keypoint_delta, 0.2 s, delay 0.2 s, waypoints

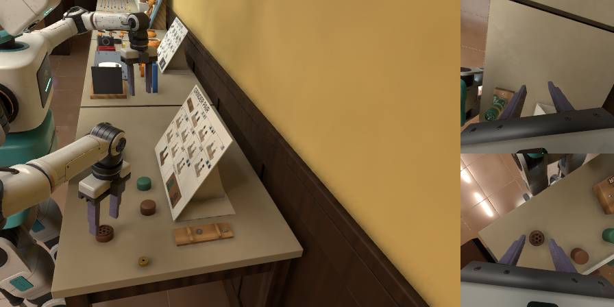R -260 639 667, -12 99 6, 40 0 92, 63. L -300 510 1273, 0 100 0, 76 0 65, 58. Base. Camera 693, 6 51 86, 99 -11 0

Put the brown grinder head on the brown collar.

R500529500498500500500501499 B500500500
